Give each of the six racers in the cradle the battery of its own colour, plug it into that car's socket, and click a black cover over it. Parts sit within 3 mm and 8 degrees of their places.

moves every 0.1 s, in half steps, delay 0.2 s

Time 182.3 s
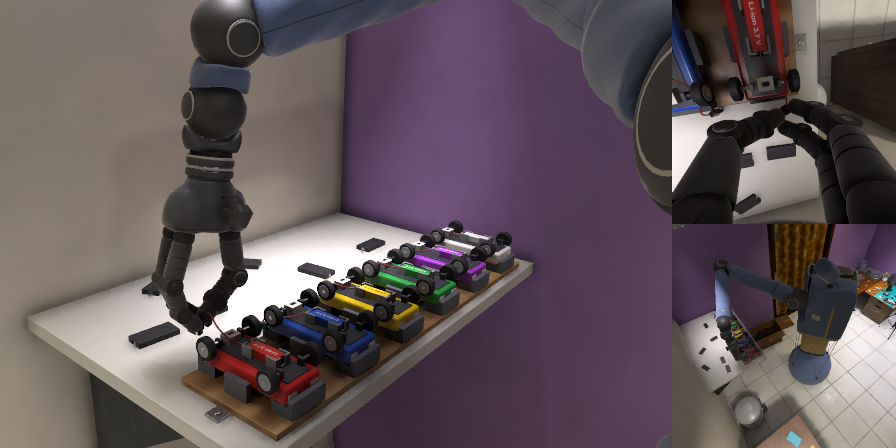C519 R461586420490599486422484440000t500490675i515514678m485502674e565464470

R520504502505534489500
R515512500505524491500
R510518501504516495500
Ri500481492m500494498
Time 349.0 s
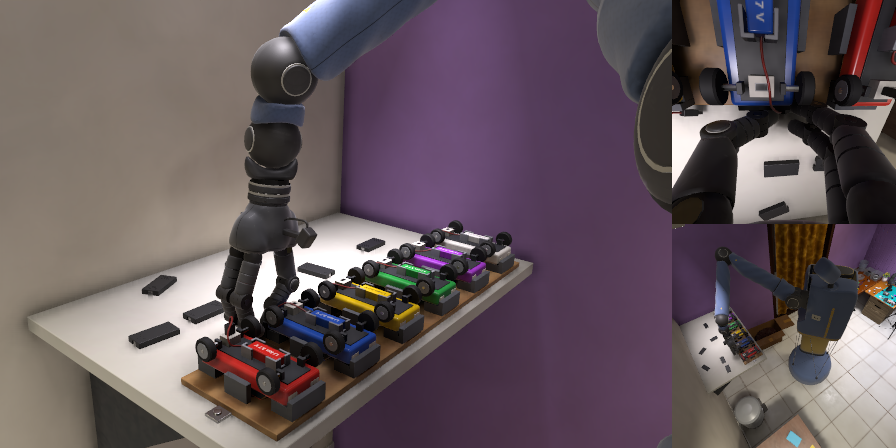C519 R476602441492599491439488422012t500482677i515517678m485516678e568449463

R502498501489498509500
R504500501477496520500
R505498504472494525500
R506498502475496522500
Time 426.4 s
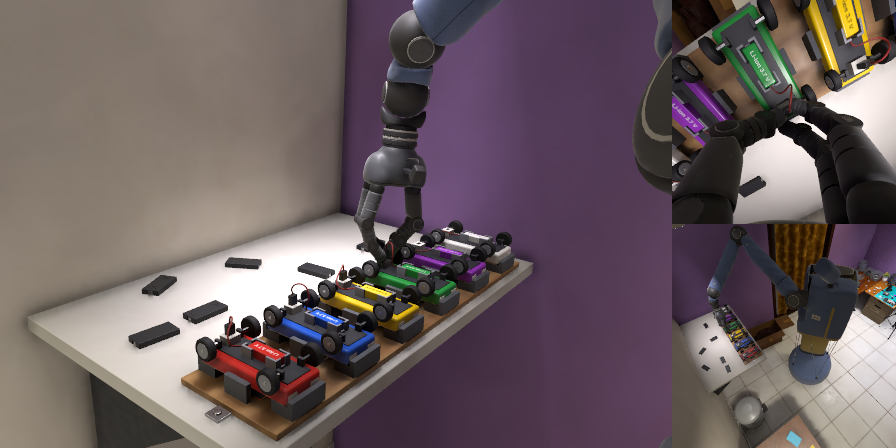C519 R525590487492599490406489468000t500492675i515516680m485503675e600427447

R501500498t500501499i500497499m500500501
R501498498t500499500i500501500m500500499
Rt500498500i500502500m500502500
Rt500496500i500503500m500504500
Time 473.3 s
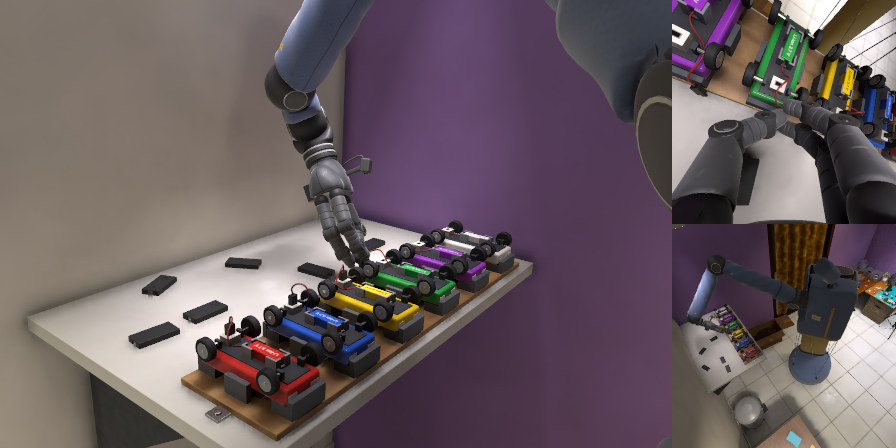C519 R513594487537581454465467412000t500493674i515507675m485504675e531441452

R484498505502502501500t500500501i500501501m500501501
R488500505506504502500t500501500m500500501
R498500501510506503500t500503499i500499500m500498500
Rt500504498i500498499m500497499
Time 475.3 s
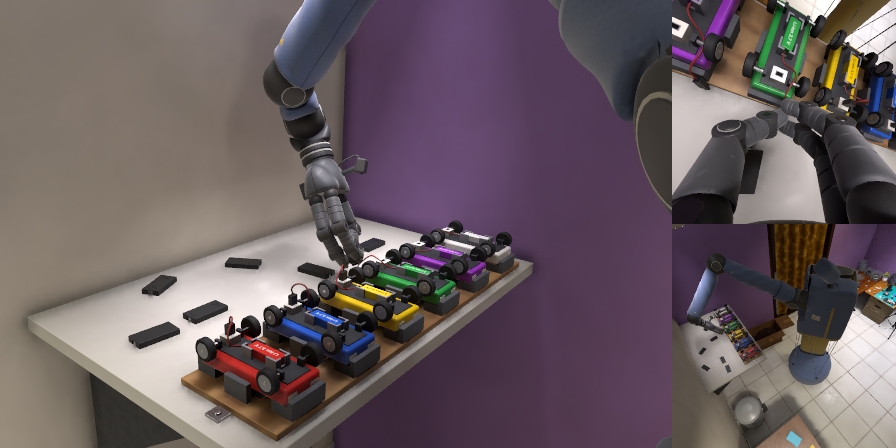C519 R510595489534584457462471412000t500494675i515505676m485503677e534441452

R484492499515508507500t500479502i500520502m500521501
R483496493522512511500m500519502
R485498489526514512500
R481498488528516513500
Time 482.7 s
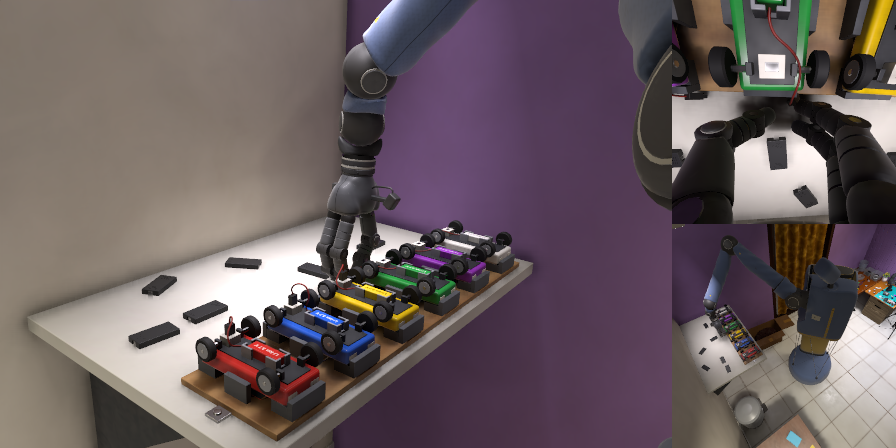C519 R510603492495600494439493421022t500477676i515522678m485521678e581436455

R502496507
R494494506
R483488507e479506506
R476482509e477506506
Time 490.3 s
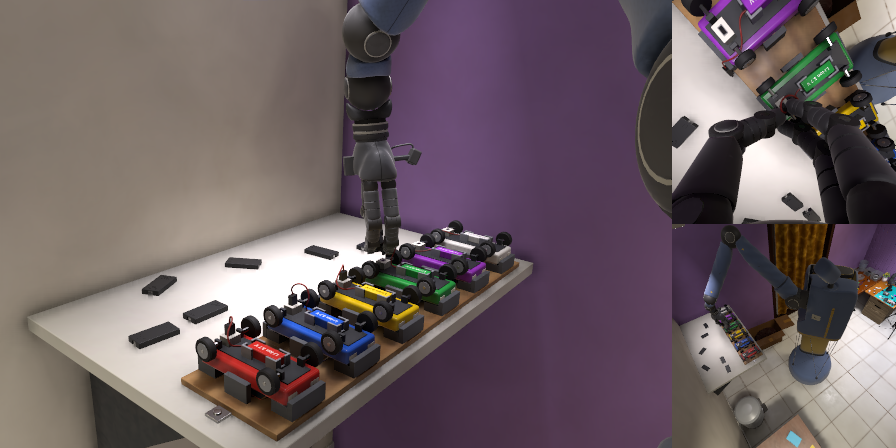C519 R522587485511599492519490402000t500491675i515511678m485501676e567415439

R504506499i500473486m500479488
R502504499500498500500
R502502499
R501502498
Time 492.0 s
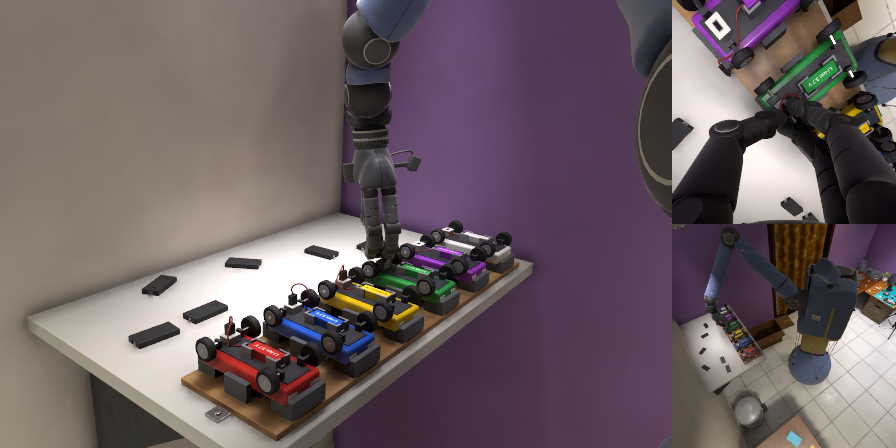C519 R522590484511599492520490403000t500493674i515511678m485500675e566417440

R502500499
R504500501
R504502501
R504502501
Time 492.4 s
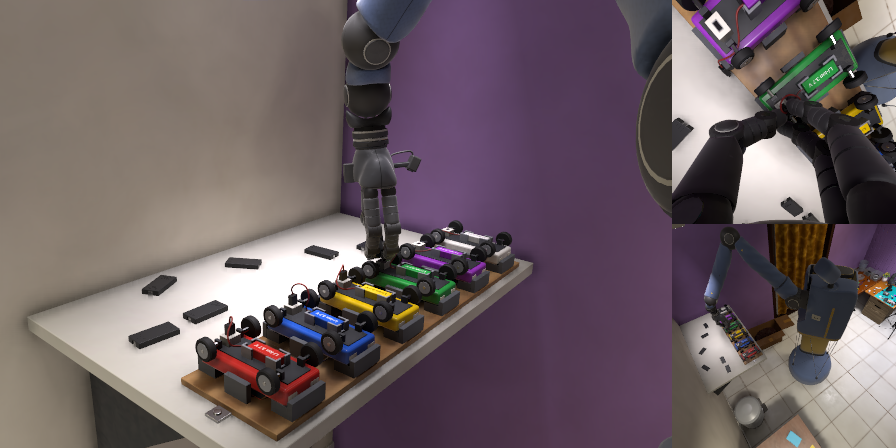C519 R522590485511599492520490403000t500493674i515511678m485500675e566417441

hold
hold
hold
R504498501494502505500t500525485i500476488m500484490
R505496504489504509500t500511494i500487494m500496497
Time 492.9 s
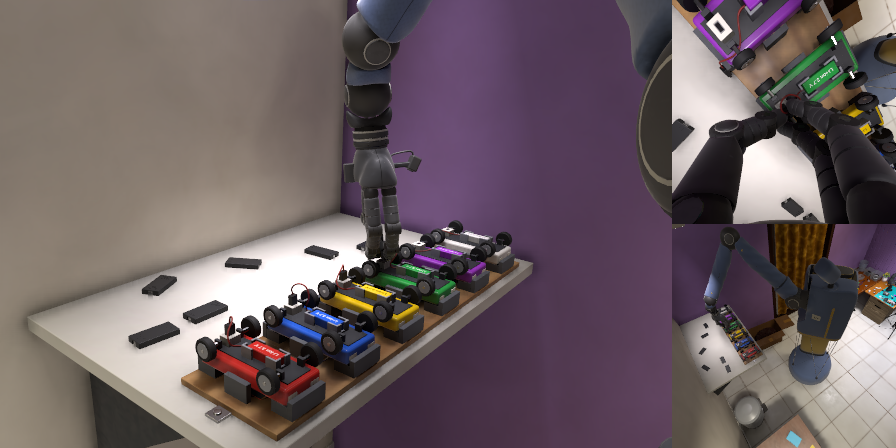C519 R522590485511599492520490403000t500493674i515511678m485500675e566417441

R507496504491504508500t500495500i500500499m500511501
Rt500489502i500505500m500516503
R501498498501500502500t500488503i500505501m500514503
R501496498503500503500t500490503i500505501
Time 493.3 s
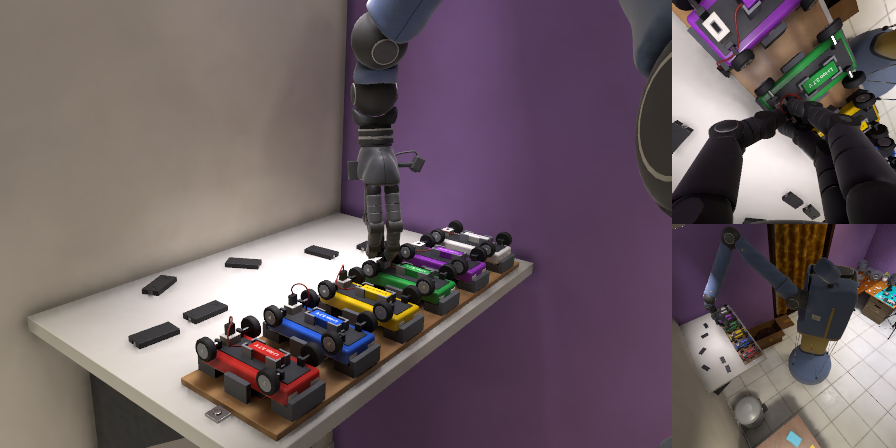C519 R522590486507599486518485403000t500491674i515512678m485504675e571418442

R502494499503500505500t500497501i500502501e501502502
R502496499503500505500e503504503
R502496499t500502500
hold
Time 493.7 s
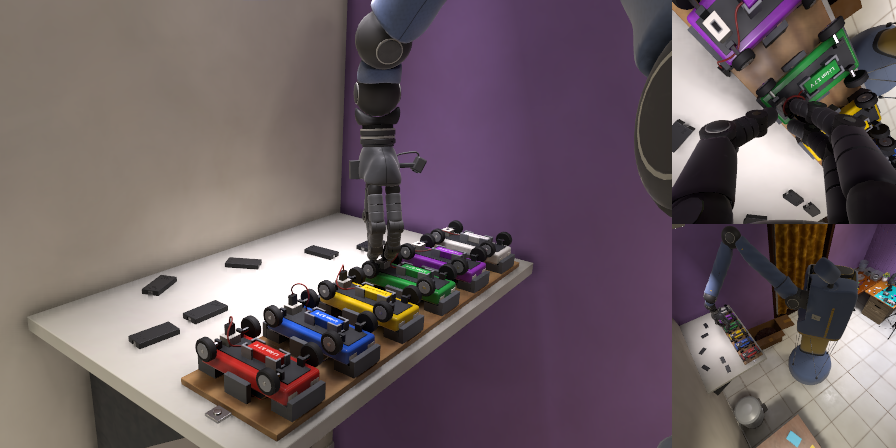C519 R522590486504599488519487403013t500480677i515517678m485516678e572417441

Rt500501500
R503498497
hold
hold
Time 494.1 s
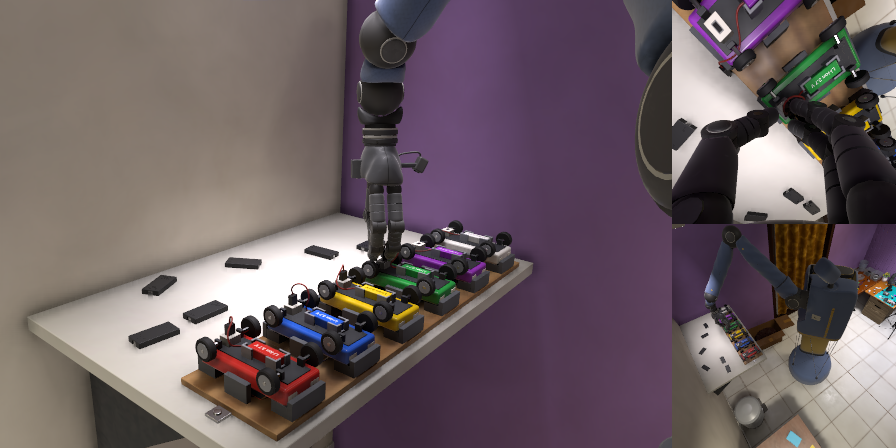C519 R522590486504599488519487403012t500482677i515517679m485516678e573417441

hold
R501494498503514497500t500501500i500499500
R501490498504528493500t500505498i500496498m500497499
R501488498505534491500t500501500i500498500m500499500
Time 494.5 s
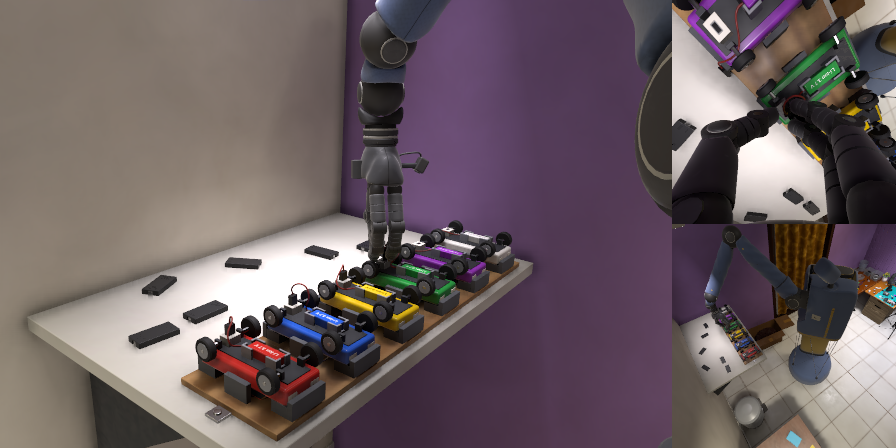C519 R522590486504599489515488402012t500482677i515517679m485516678e573417441

R502488499502532492500t500506498i500495499m500495499
R501492498501520496500t500509496i500493497m500493497
Rt500499500i500501500m500500501
Ri500503501m500502501
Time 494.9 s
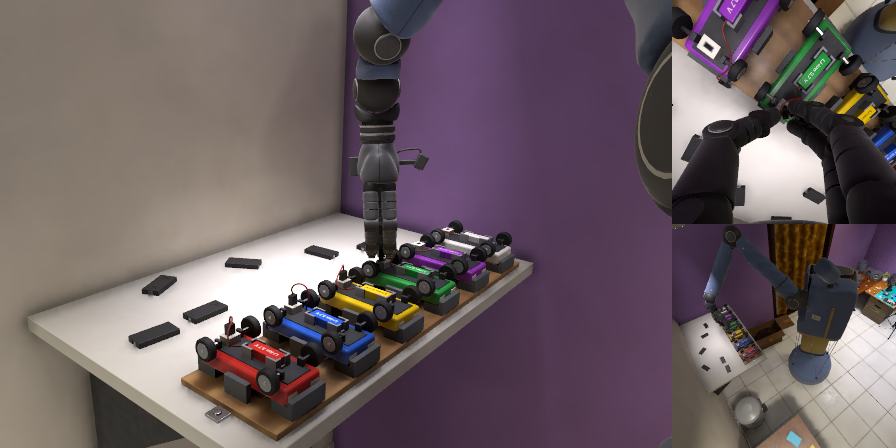C519 R522588486507599489493490401001t500488675i515512677m485512677e574418441

Rt500494503
Rt500498502
hold
Rt500501500
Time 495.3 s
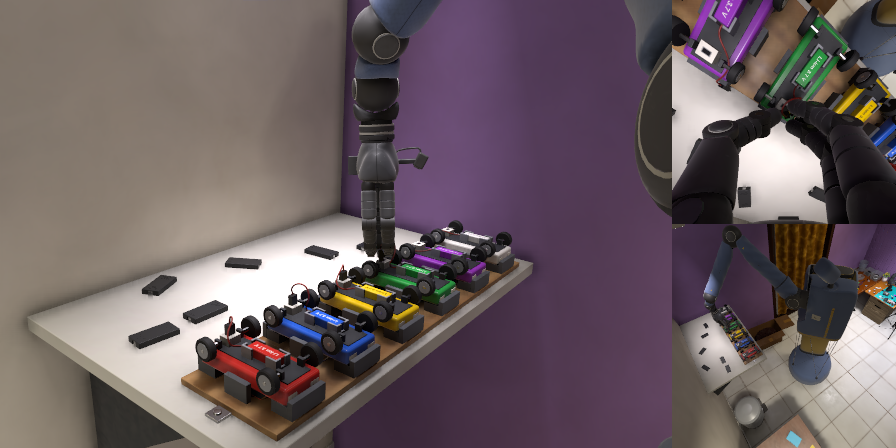C519 R522588486507599489493490401007t500484677i515514678m485514678e574418441

R502496499500502500500t500505499i500496500m500496500
R499496498501516498500t500507499i500495500m500495500
R492498498501526498500i500495500
R494498498500520500500t500505500i500498500m500495500
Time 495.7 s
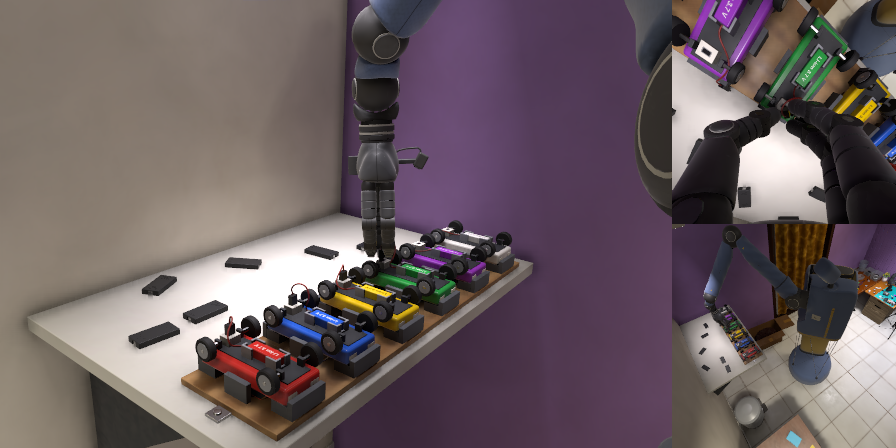C519 R522588486507599489491490401004t500486677i515513678m485512678e574418442

Rt500499500i500500499m500495500
Rm500495500
R501498498500500500500t500502499i500498499m500500499
Rt500510497i500493498m500496498
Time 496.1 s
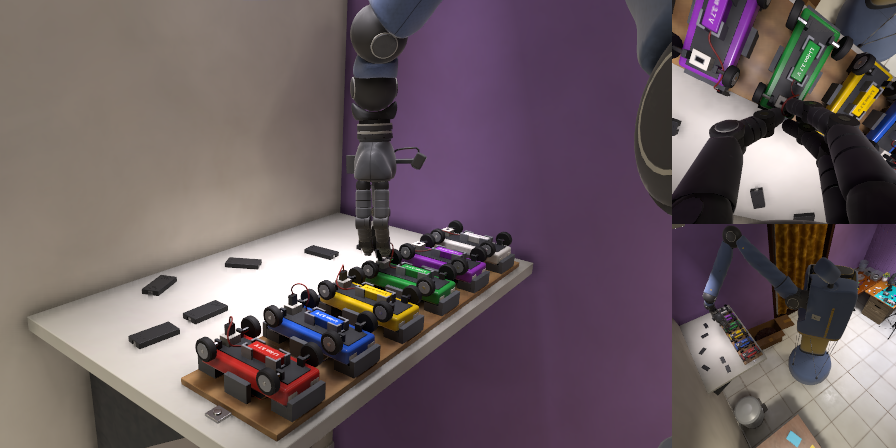C519 R521588486506599488480490403000t500489677i515512678m485507678e576419443

Rt500517493i500487495m500491495
Rt500520490i500483493m500487494
hold
R502496499500504500500
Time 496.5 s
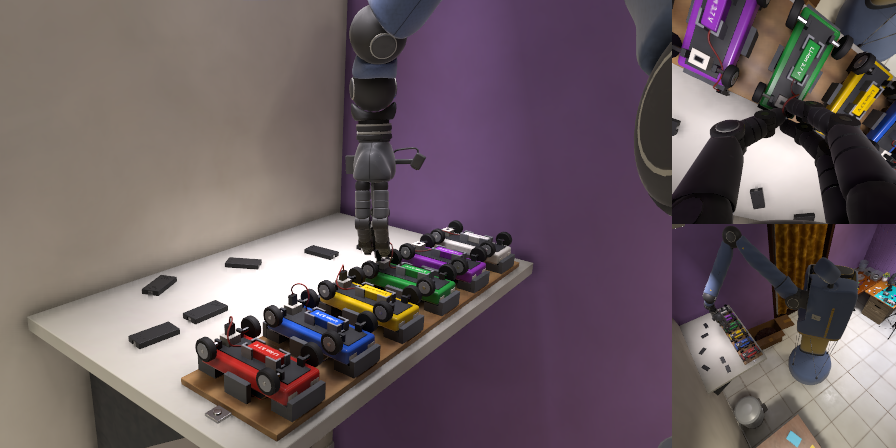C519 R521588486507599488480490403000t500492676i515512678m485504677e576419443

R506494500500520500500
R512494502499540502500
R518494503499564502500e556522515
R522494504500582500500
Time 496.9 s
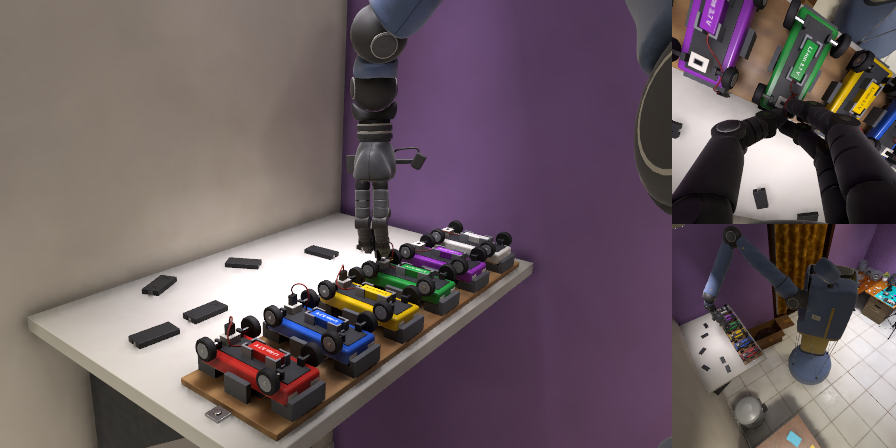C519 R522588486505599488470490405000t500493676i515512678m485503676e580420444

R522496504500588500500
R518500501500584500500
R513502500500570500500
R509502499500552500500
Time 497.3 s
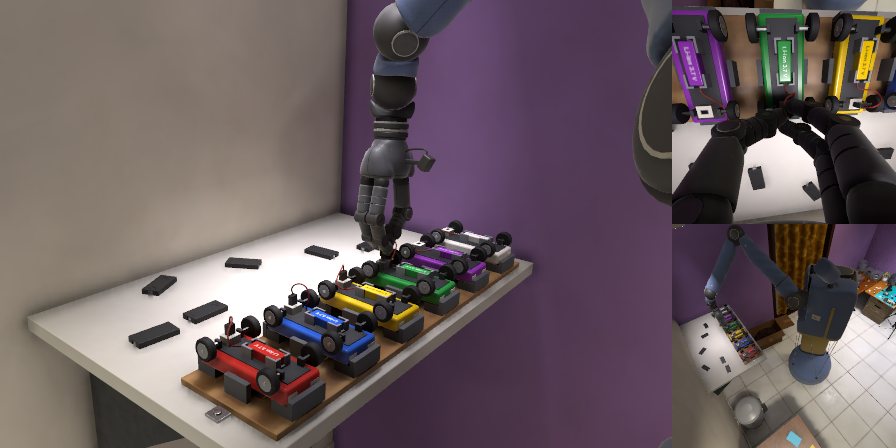C519 R526587487496599487418489444000t500493676i515512678m485503676e596425445

R505500497500528500500
hold
hold
R501498498502500499500m500490495
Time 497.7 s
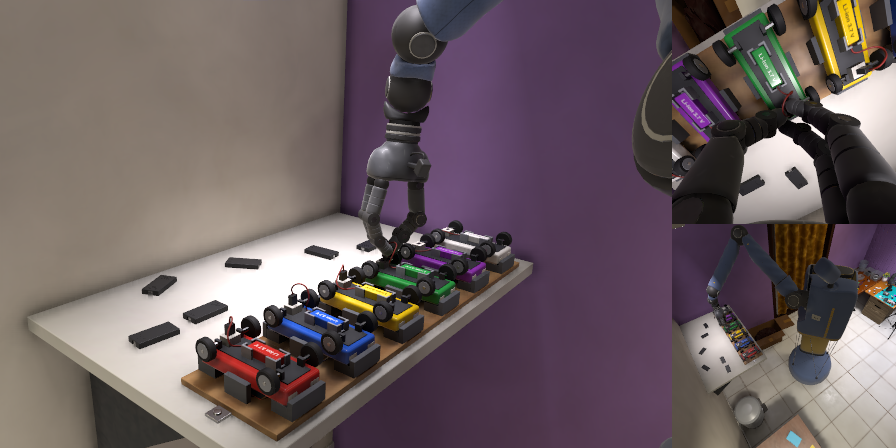C519 R527588487492599488407489465000t500493676i515512678m485503676e603428446

R501498498505500497500t500511494i500488495m500495497
Rt500500498i500496498m500504500
Rt500492501i500502500m500511502
Rt500492501i500503500m500511502
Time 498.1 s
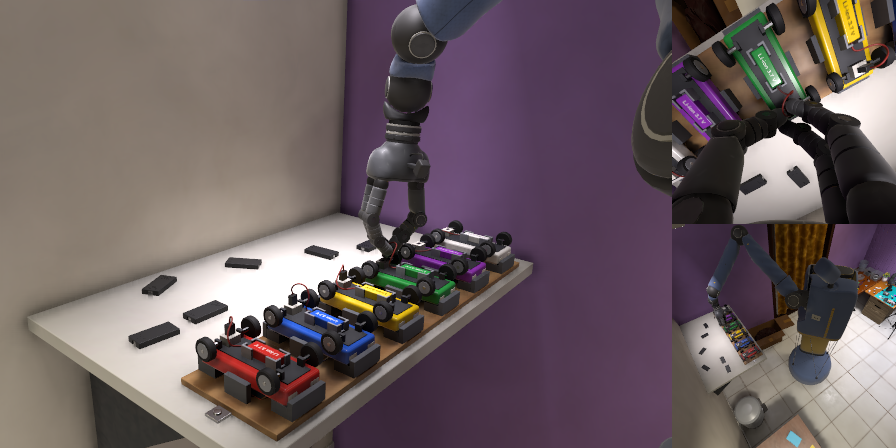C519 R527588487494599490407491465000t500493676i515512678m485503676e602427446

Rt500492501
Rt500496501
Rt500499500m500501500
R496496501t500501500
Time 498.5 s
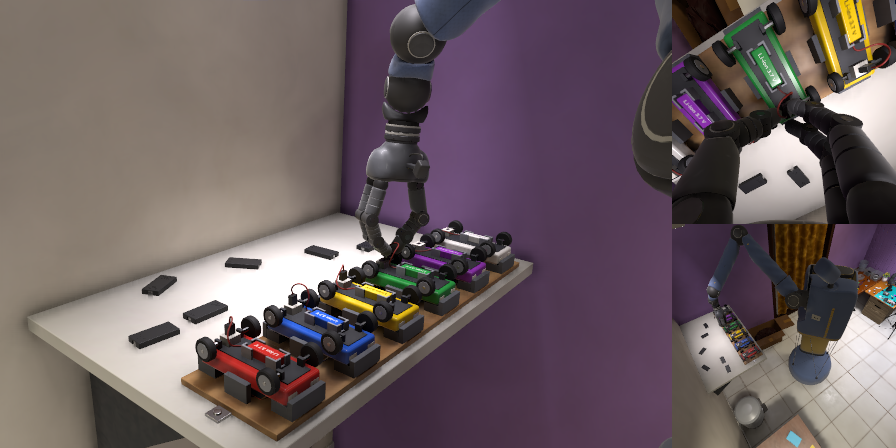C519 R527588488494599490407491465008t500484676i515514678m485514678e602427446

R491494501498500501500
hold
hold
hold
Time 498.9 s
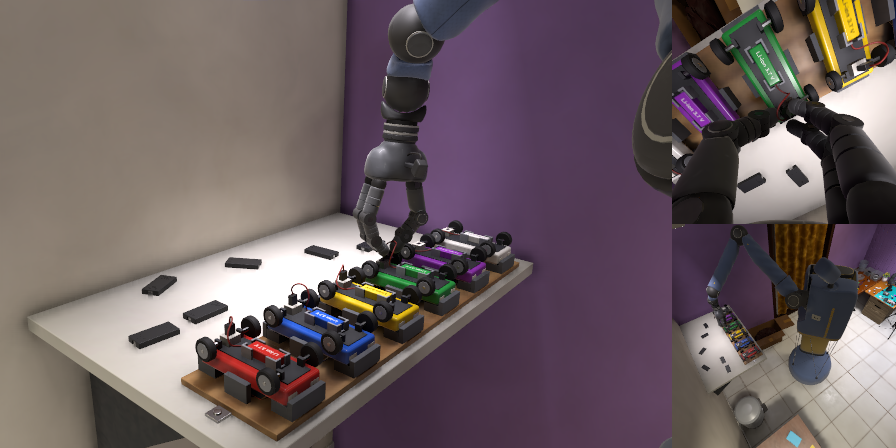C519 R525588488493599489407490465008t500484677i515515678m485514678e602428446

hold
hold
hold
hold
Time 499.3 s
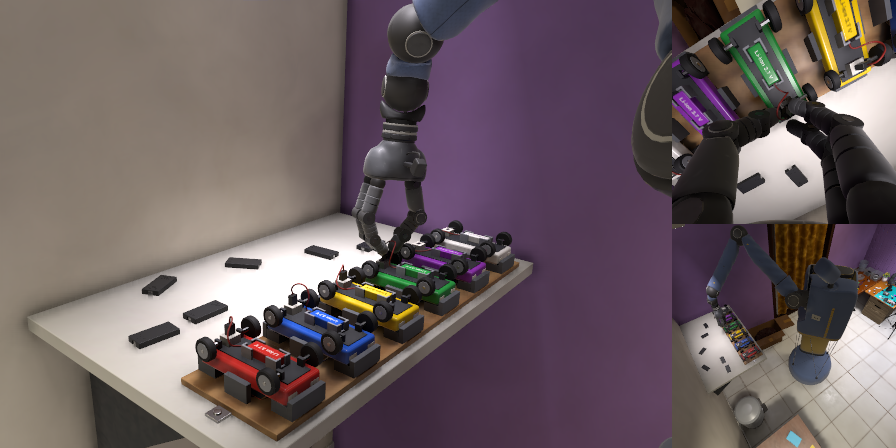C519 R525588488493599489407490465008t500484677i515515678m485514678e602428446

hold
hold
R500496500500494500500t500498500i500502500m500502500
R500496500502488501500
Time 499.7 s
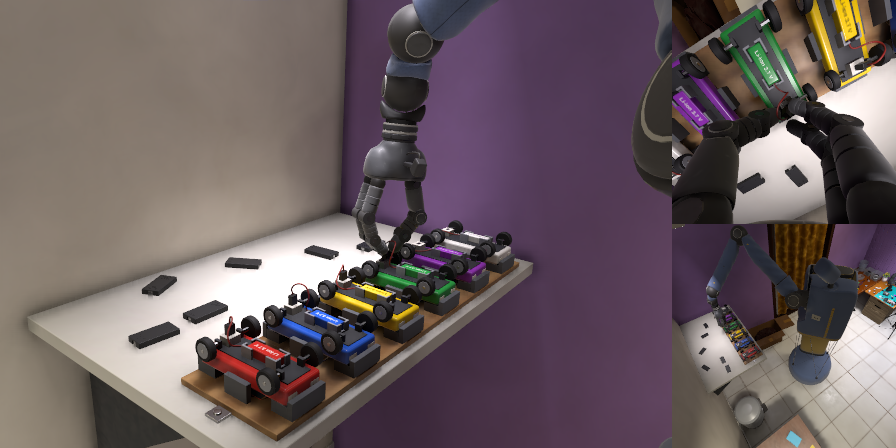C519 R525588488493599489407490465008t500484677i515515678m485514678e602428446

R496498501502484501500m500502500
R493498504500480500500e468500509
R493498504501480498500
R493496504500484500500
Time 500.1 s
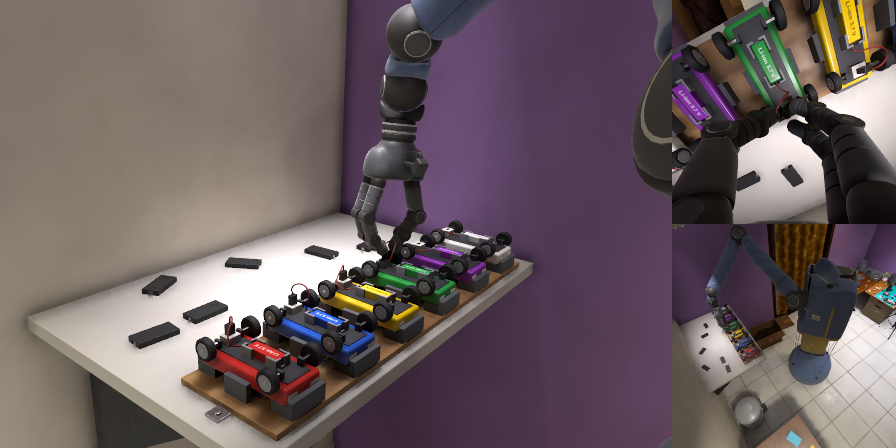C519 R525588488494599489410490457011t500482677i515516678m485516678e598427446

hold
R500496500
hold
hold
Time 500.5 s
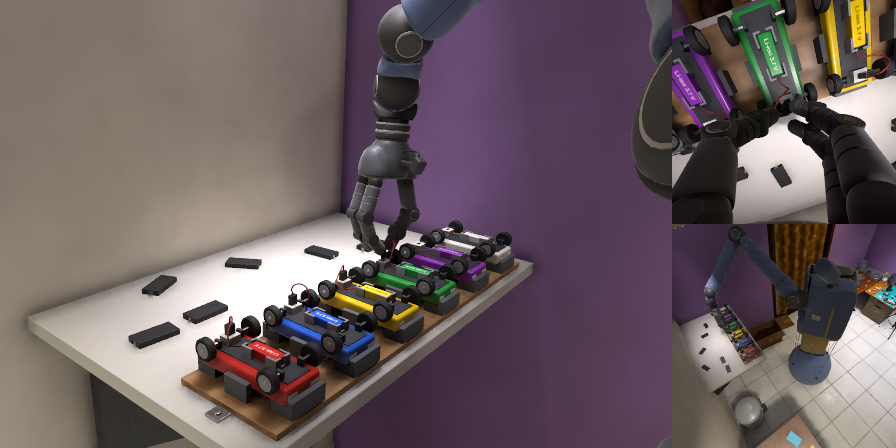C519 R523588489495599488415490449012t500482677i515517678m485516678e596426446

hold
R500498500500496500500t500505500i500494500m500495500
R499498502500494500500
R498498501500496500500t500505500m500495500
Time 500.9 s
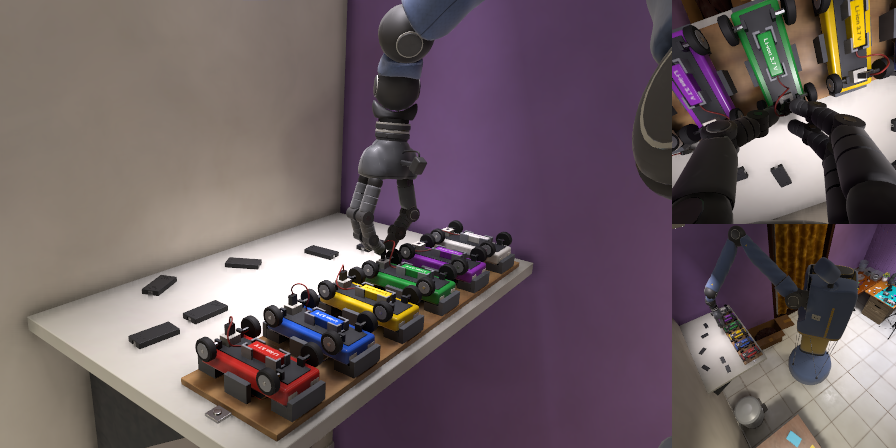C519 R523588490495599488415490448010t500483677i515516678m485516678e595426447

R500498500500498500500t500505500i500494500m500495500
Rt500505500i500499500m500495500
Rt500499500i500499499m500495500
R501498496t500499500m500495500
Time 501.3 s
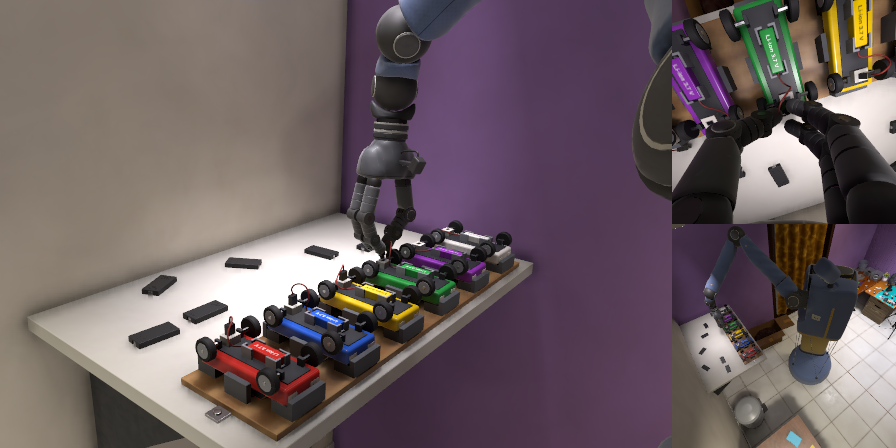C519 R523588490496599488416490446001t500488677i515512679m485510678e594426447

Rm500495500
Rt500509497i500492498m500496498
Rt500517493i500487495m500492495
Rt500521490i500483493m500489493
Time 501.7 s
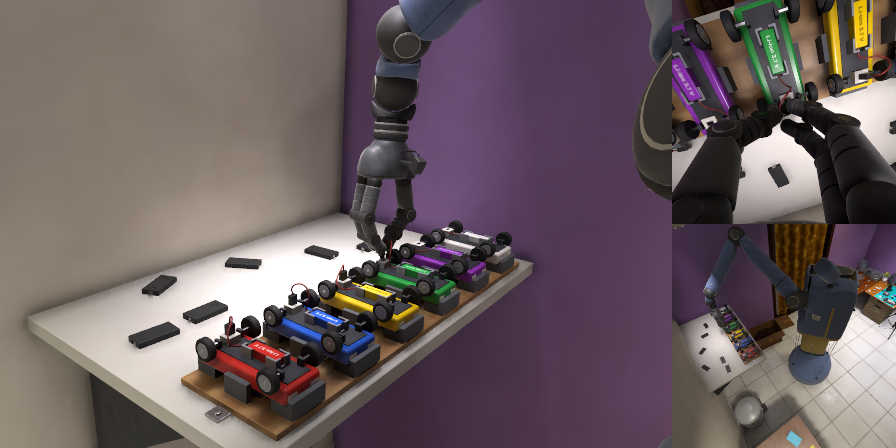C519 R523588490496599488416490446000t500487677i515512678m485505678e594426447

Rm500489494
Rm500490495
Rt500513494i500486494m500494497
R498496501t500507497i500490496m500498499
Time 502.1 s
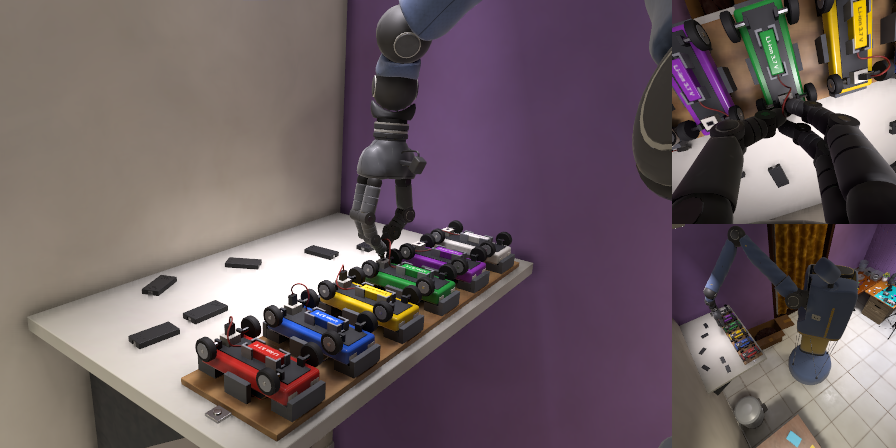C519 R523588490496599488416490446000t500492675i515512679m485502676e594426447

R493496502t500504498i500493497m500501500
R491496501502500501500t500503499
R490496499502498499500i500493498
R488498498502496499500i500494498
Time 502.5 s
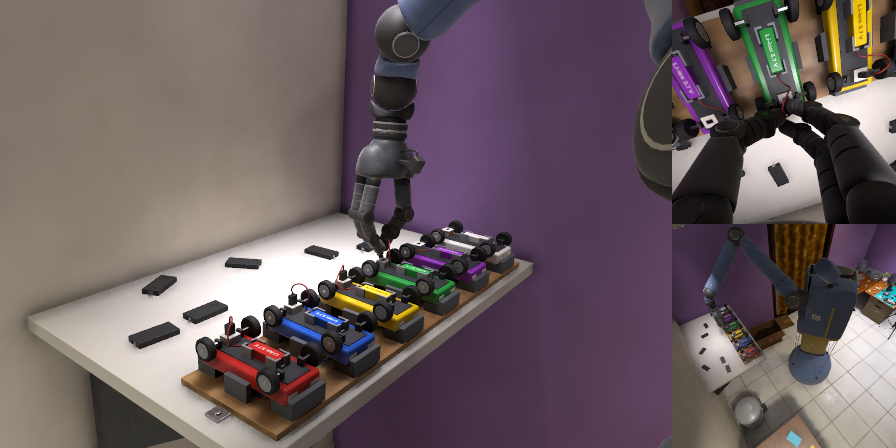C519 R522588491496599488416490446000t500491676i515512679m485504676e594427447

R488498498502494501500
R490498499502492501500t500503499m500500501
R490498499502492501500
R490498497500492500500
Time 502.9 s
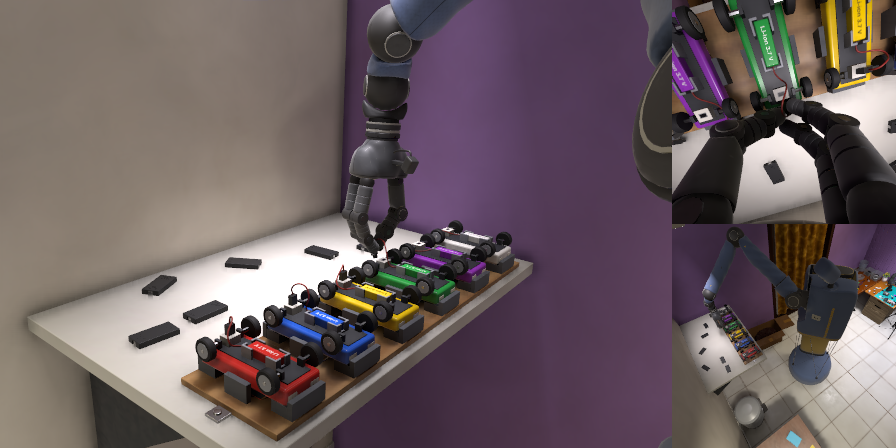C519 R519588491497599489419491442000t500491676i515512679m485504677e591427448

R490500497500494500500
R490502499502494499500
R492502500502494499500
R492502498502494501500
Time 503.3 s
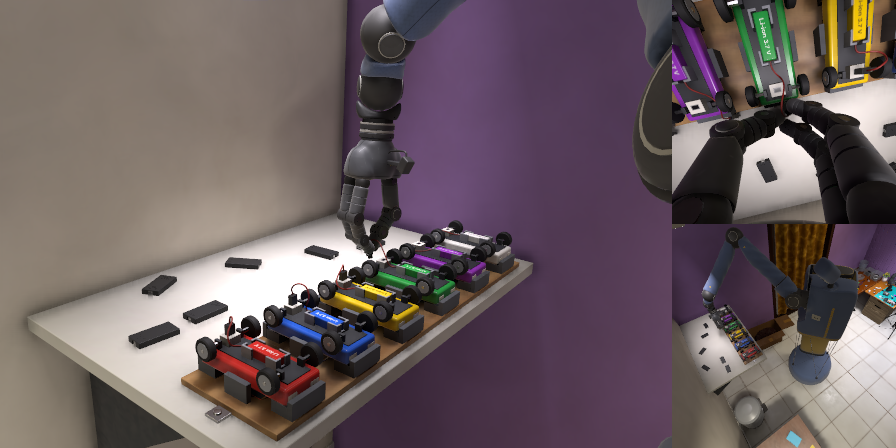C519 R517588491497599490421491439000t500490676i515512679m485504677e588427448

R492502498502494501500
R492502498502494501500
R490502497502494501500
R490502497
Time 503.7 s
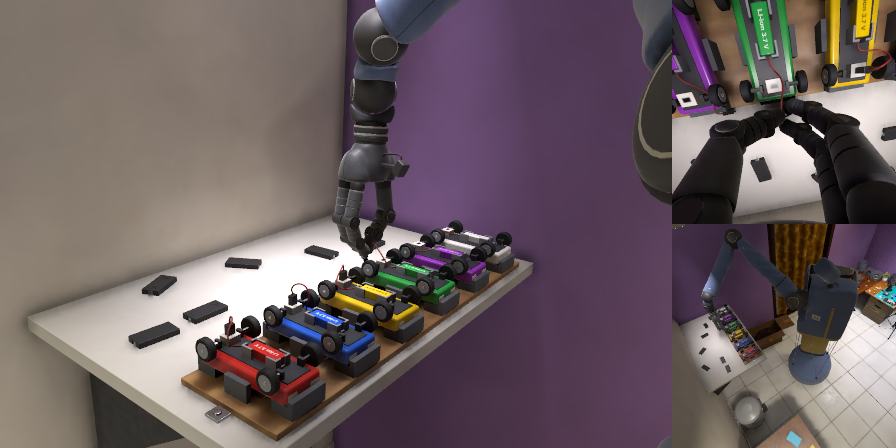C519 R515590491498600491424493435000t500490676i515512679m485504677e586428449

R494502498500496500500
R501500498500498500500
hold
hold
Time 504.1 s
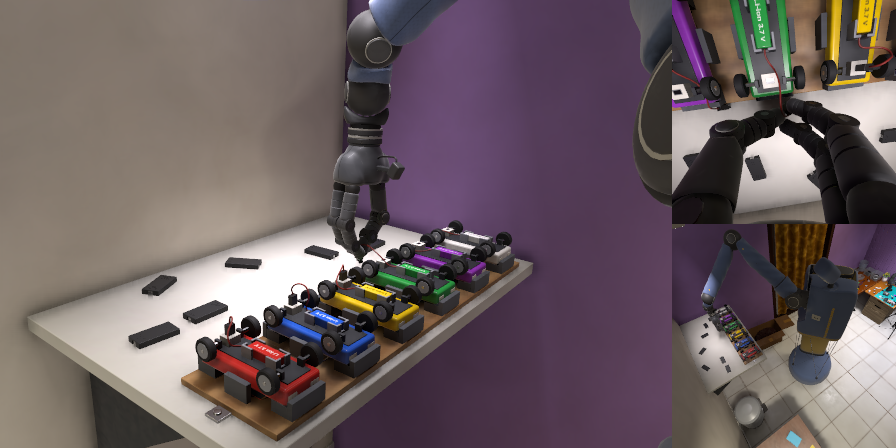C519 R513591491499600491427493432000t500490676i515512679m485504677e585428450

R501496498
R499500498
R499504498498502499500
R499508498498504501500
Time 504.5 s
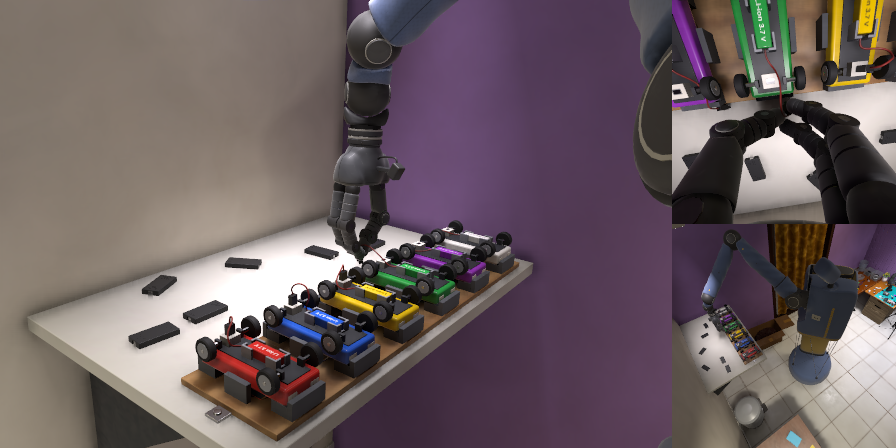C519 R513591490498600491426493433000t500490676i515512679m485504677e585428450

R497508497498506501500
R499506498
R499506498498504499500
R497508495498504501500
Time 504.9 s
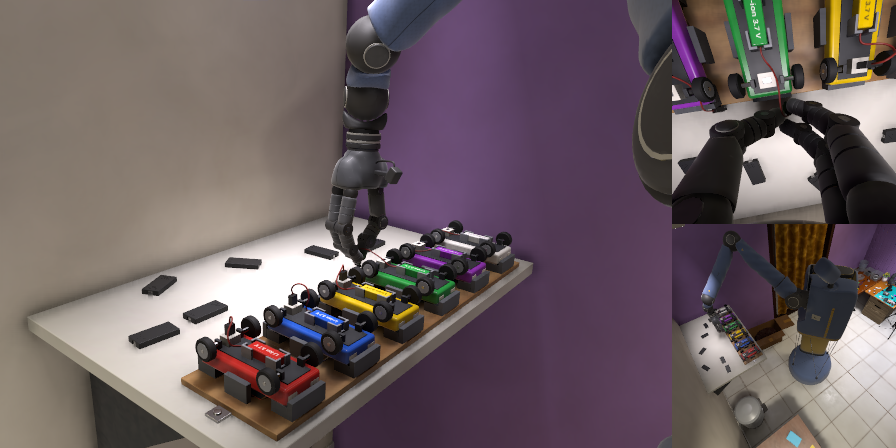C519 R512593490498599490424492435000t500490676i515512679m485504677e585431452

R497508495498504501500
R501508498498506501500
R501508498
R501508496500506500500
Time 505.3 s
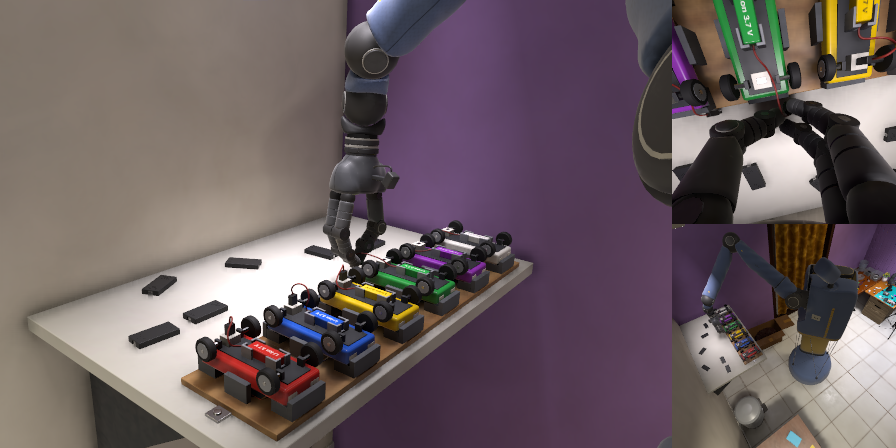C519 R511595490497599488422490438000t500490676i515512679m485504677e585433453

R499506496500506500500
R499508496499506502500
R499508496498506501500
R501508496
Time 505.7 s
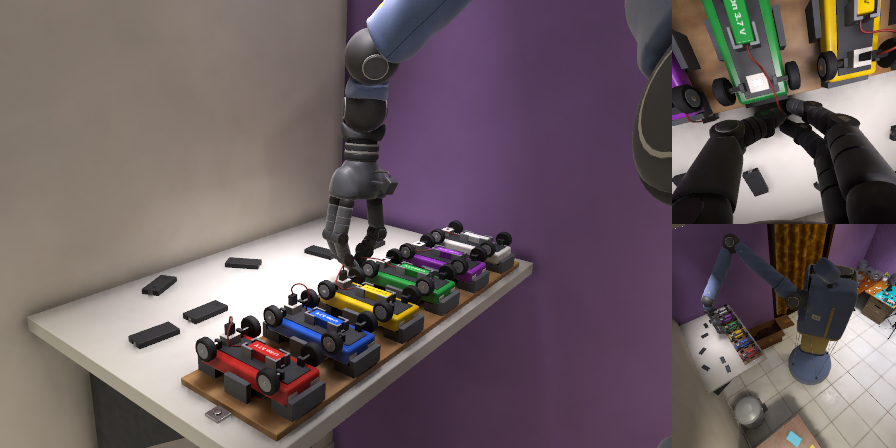C519 R511597489496599487420490441000t500490676i515512679m485504677e586435455

R502508499500502500500
R502508499502502501500
R502508499
R502506499500502500500
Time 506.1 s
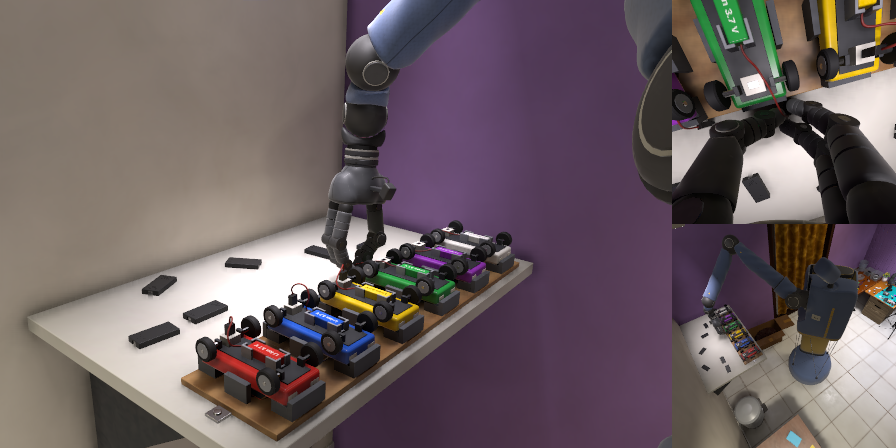C519 R511600489496599487418489443000t500490676i515512679m485504677e586437456

hold
R501498498
hold
hold
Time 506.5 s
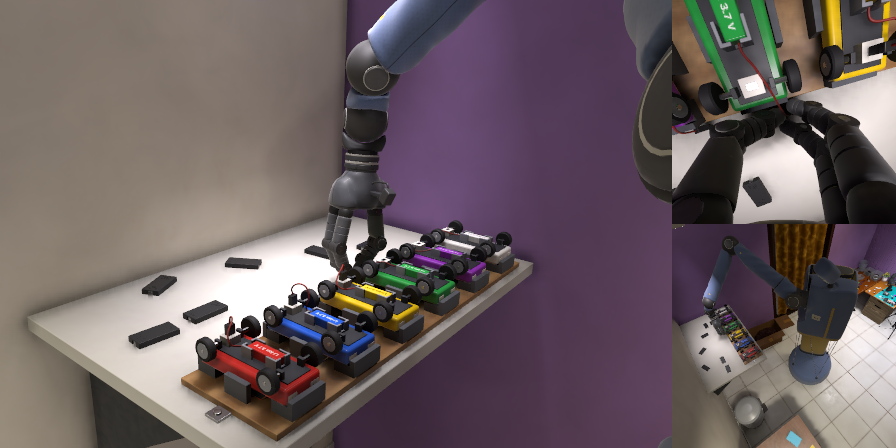C519 R511601489496599487418489444000t500490676i515512679m485504677e586438456

Rt500503499i500495498m500501500
Rt500498499i500499498m500506500
Rt500492500i500504499m500512501
Rt500490500i500506499m500513501
Rt500491501i500506500
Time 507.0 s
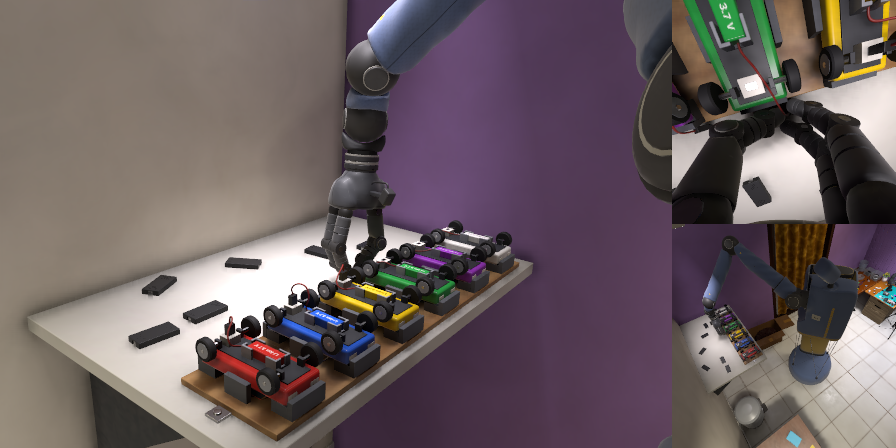C519 R511601489496599487418489444001t500488676i515513678m485509677e586438456

Rt500495500m500505500
Rt500499500
hold
hold
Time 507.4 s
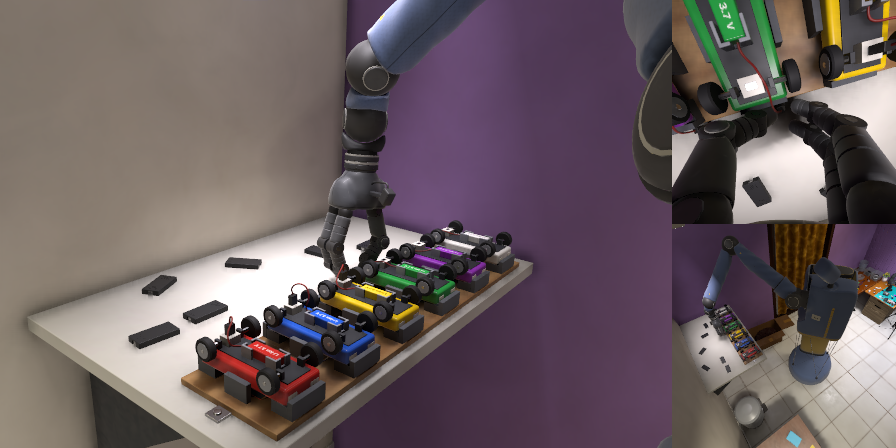C519 R511601489496599487418489444016t500480677i515519678m485518678e586438456

hold
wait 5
R500498500
hold
hold
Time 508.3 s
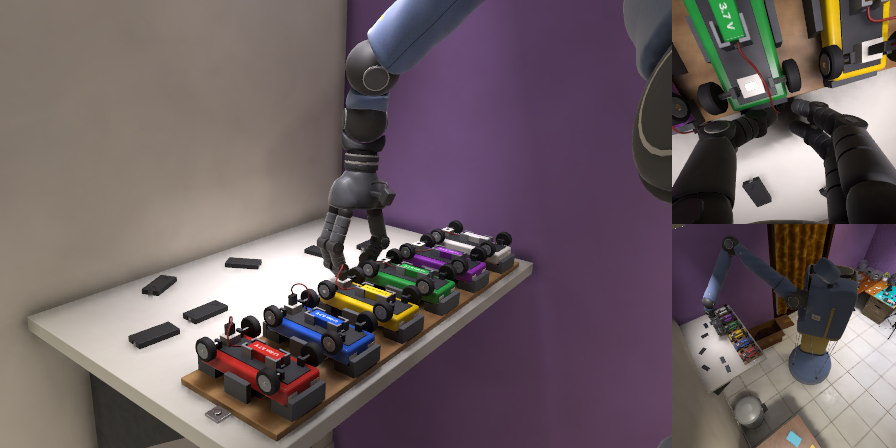C519 R511601489496599487418489444016t500480676i515519678m485518678e586438457

hold
R497496503
R489496509
R483492514
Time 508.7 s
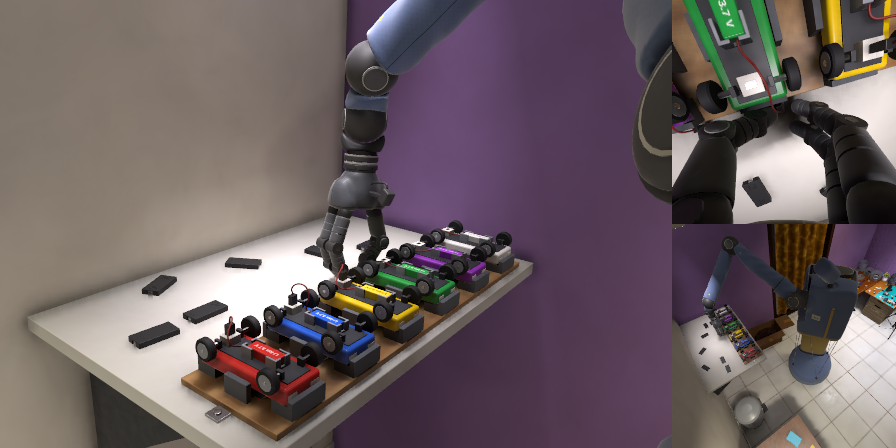C519 R511602489496599487418489444016t500480676i515519678m485518678e585438457

R479484513
R476474511
R478468510502498501500
R492474520506486500500
